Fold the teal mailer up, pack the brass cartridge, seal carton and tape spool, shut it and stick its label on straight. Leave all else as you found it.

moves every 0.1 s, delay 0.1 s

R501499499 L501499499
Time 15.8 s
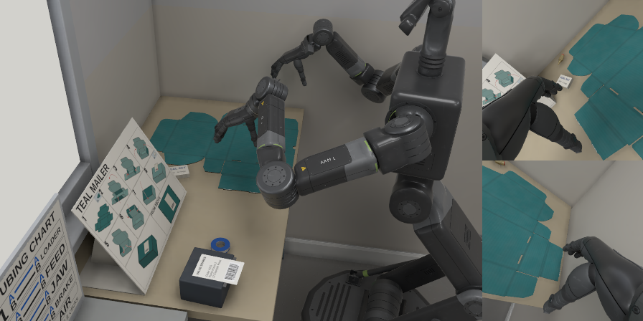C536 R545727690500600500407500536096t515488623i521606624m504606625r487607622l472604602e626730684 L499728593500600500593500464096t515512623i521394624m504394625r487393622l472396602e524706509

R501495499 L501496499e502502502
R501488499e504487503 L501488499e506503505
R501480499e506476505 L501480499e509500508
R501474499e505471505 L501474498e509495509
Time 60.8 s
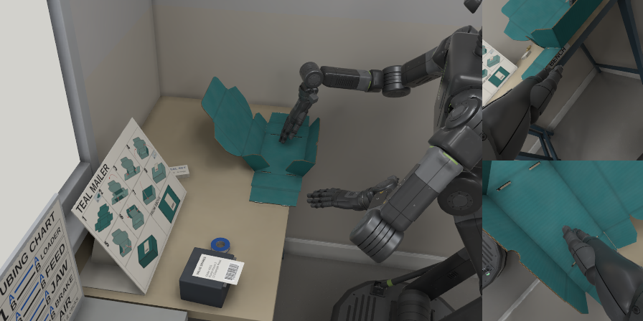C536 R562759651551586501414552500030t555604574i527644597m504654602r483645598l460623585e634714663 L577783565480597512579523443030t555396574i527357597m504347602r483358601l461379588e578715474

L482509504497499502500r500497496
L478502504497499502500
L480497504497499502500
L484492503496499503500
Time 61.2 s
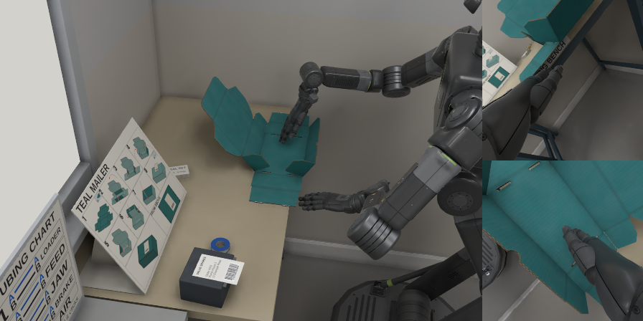C536 R562759651552586501414552500030t555604574i527644597m504654602r483645598l460623585e634714663 L569786566476597508579524444030t555396574i527357597m504347602r483358602l461379588e577717478

Rm500487512 L490488501496499503500
L495486499496499503500
L496487499496499504500m500499498l500501500e495496504
L495488500497499504500e495497505
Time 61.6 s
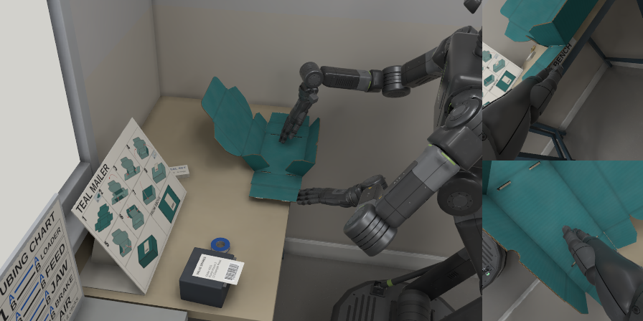C536 R562759651551586501414551500030t555604574i527644597m504654601r483645598l460623585e634714663 L566781566472596502579524443029t555396574i527357597m505348604r483358601l460379588e575716480

L493489501499499503500l500497497e496497503
L489492503500499502500l499496495e496497502
Rm501486512 L488489505501500501500e494494501
Rm501486513 L492483507502501499500m498497497
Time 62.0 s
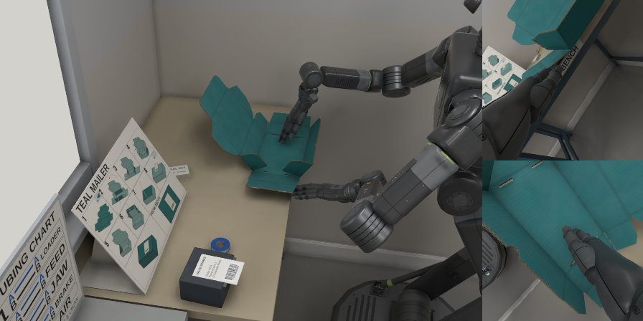C536 R562759651552586501414552500030t555604574i527644597m504654601r483645598l460623585e634714663 L562777567468595500578526444029t555396574i526357597m505349604r483358601l461379588e573714481

Rm501486513 L496477508502503497500m499497497
Rm501485514 L500473509503503496500m499497497
L502472511503505495500
L503474514501508493500i501496496m501500500e486483501
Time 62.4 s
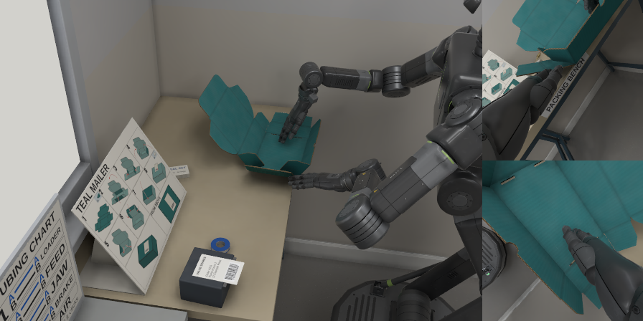C536 R562759651552586501414552500030t555604574i527644597m505654601r483645598l460623585e634714663 L561768570473596504577525442029t555396574i526360600m504345600r483358601l461380588e570710480

Rm500484515 L502479516499510492500i501496495m501502502e483480504
L501484517498512491500i500499499
L500487517496514492500i500501500
Rm500484515 L499490517495514493500m503499498r500501500
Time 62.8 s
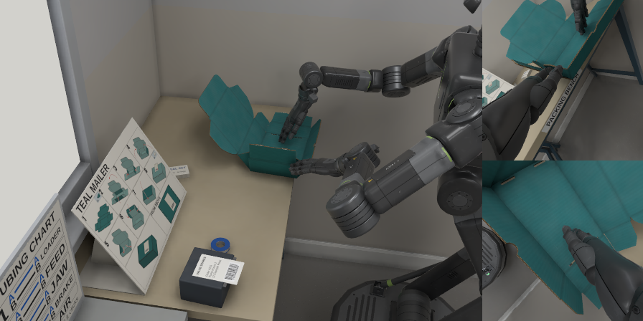C536 R562759651552586501414552500030t555604574i527644597m504654601r483645598l460623585e634714663 L562760577485599506570515430030t555396574i527356596m502348603r483358601l460380588e564703481

Rm501483515 L498492516494515493500r499497496
Rm501483516 L497495514492515494500i500501502m504499499
L496496511494511496500m504499499
L499498506497506498500
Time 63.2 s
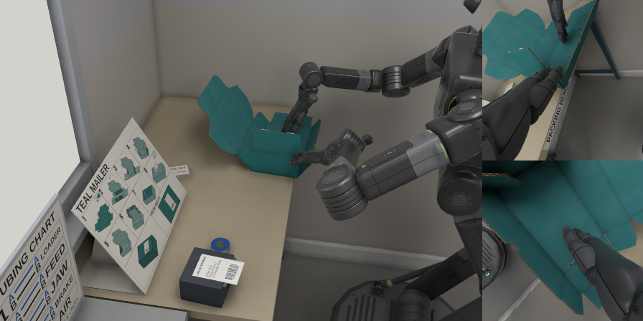C536 R562759651551586501414551500030t555604574i527644597m504653602r483645598l460623585e634714663 L561757583494600498555502416029t555396574i526357598m503347602r482358602l460380588e558694487

Rm501484515 Li501499499m504500500r500497496
Lm505498499
hold
L499499496500500499500i500500499m506498498
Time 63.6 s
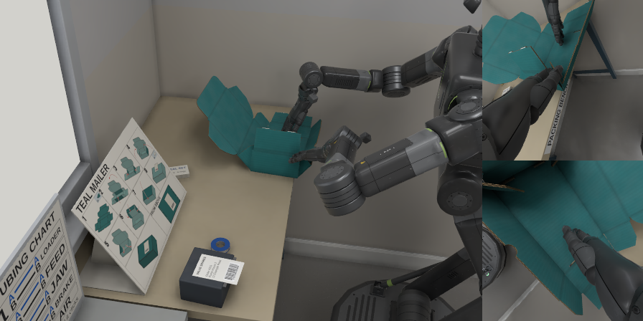C536 R562759651551586501414551500030t555604574i527644597m504653602r483645598l460623585e634714663 L561757583495600497552500415029t555396574i527357597m503348603r483358601l460379588e556692488

L497495487502499499500
R507509500 L496492479503498499500e502490474
L498490475502498498500m502498497e503488472
Rm500485514 L504488476500497497500m501498496
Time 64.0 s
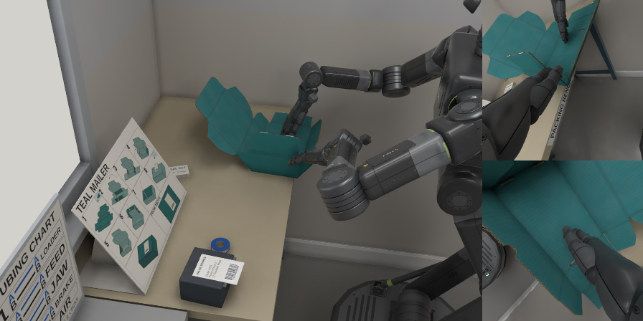C536 R562759651551586501414551500030t555604574i527644597m505653602r483645598l460623585e634714663 L559754577497600500554502416029t555396574i527357597m507348604r483358601l460379588e557690482

L513485479497495496500m500497496
L521481484494494495500m499497495
L525476490491495493500m499497494
L520473503488499491500m498497496
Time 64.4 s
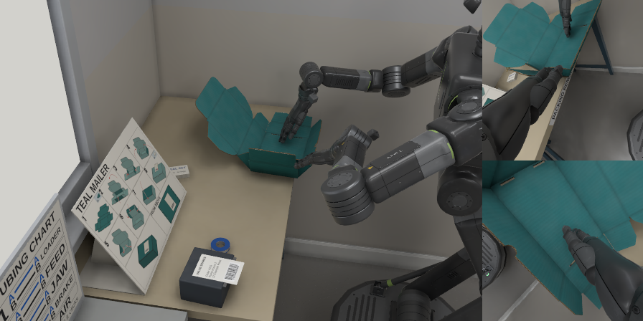C536 R562759651551586501414551500030t555604574i527644597m504653602r483645598l460623585e634714663 L566747568504600496560494420029t555396574i527357596m507348604r483358601l460379588e558687475

L508470521486503491500m498498497
L494473535486507491500m498498498e480473553
Rm501485514 L481480540488509492500
R504505500 L470489539491509494500
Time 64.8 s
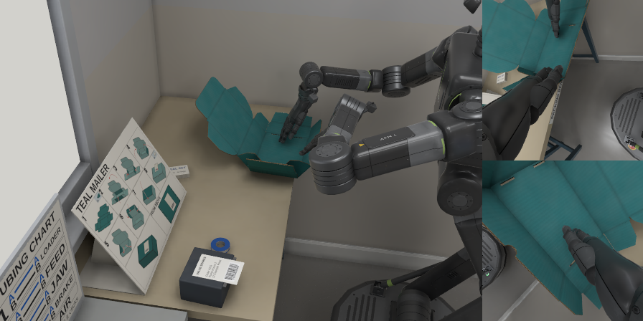C536 R562759651551586501414551500030t555604574i527644597m504653602r483645598l460623585e634714663 L568736577515596476553472420029t555396574i527357596m505347603r483358601l460379588e551678490

R500499499 L463498536494509496500m500498497l500501500
R496492499m500485513 L460504533495509497500
R493488499m500487511 L459508531495508498500l500497496
R492485499m500491506 L466518525496507499500m500498498l499496495
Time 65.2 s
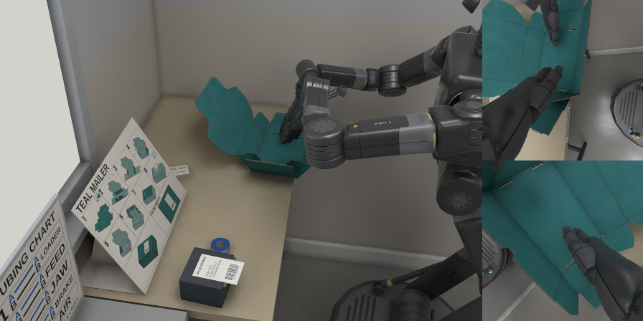C536 R560757651555584500416555499024t555604574i527644597m505641614r483645598l460623585e631713662 L552736592518592464540460418029t555396574i527357596m504347603r483358601l461382591e549674509

R490482499m499508493 L477533516498506500500m500498498
R498475503500500503500m499513489 L486543507499505500500m500498497
R512464512500500510500m500510491 L490543502m500499498e508519513
R518463522499504517500m500507493 L494537500500502501500
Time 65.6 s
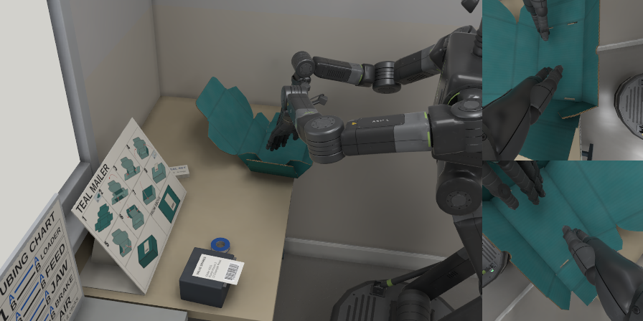C536 R558748653553585500415553499027t555604574i527644597m504648608r483645598l460623585e627710662 L542750599517590459532456416029t555396574i527357596m504347603r483358601l460380589e553680521

R513473526497512520500m500505495 L499527500m500498498
R504483528496518521500 L501521497m500498498
R496490527496522522500 L502517494m500498497
R491493526497523522500 L501515490m500500499
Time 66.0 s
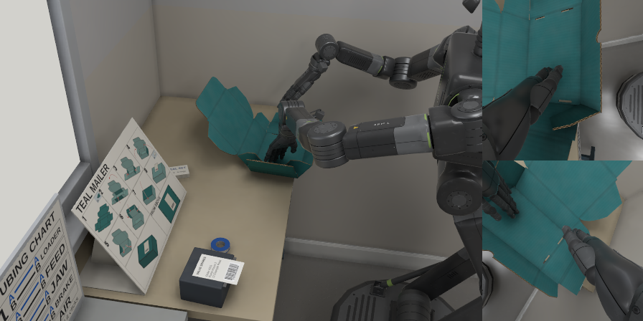C536 R561738664525596489405526516030t555604574i527644597m504654602r483645598l460623585e644710671 L541761599515590459531456416030t555396574i527357596m505345601r483358601l460380589e555686524

R488494527498522522500 L503517488
R489496522499517518500 L503517489m499502502
R494499511500508509500 L502514492m498503504
Lm498504504r500497496
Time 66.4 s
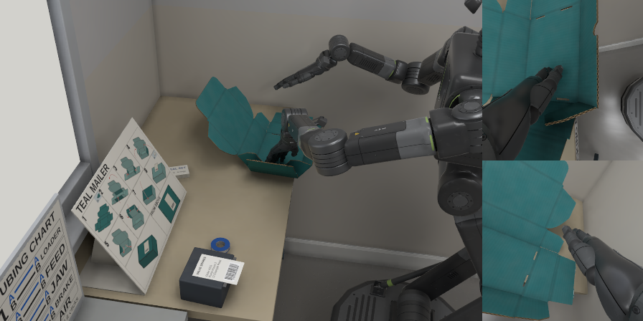C536 R556736673493598484409500541030t555604574i527644597m504654602r483645598l460623585e655714670 L542764597513593464532462413032t555396574i527357596m505342596r483357601l460380588e555689520

Lr500497496
Lm498505505r500497495
Lm498505505r500497495
Lm498506506r500497494
R497500499 Lm497506505r500497494
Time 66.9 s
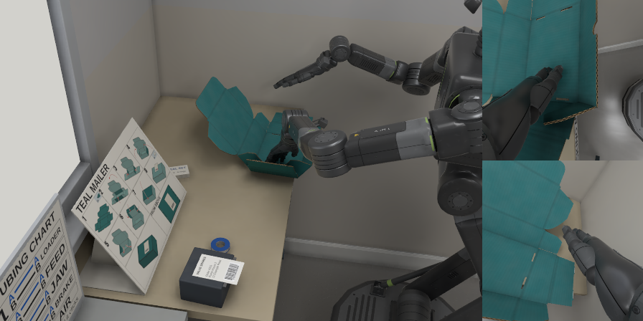C536 R556736674492598484409500542030t555604574i527644597m504654602r483645598l460623585e655715669 L542764597512593465532463413032t555396574i527357596m505342596r483357600l460380588e555689519

Lm497505505
Lm497506505r500499498
Lm497507507r500500501
Li500499500m497508509r500501503
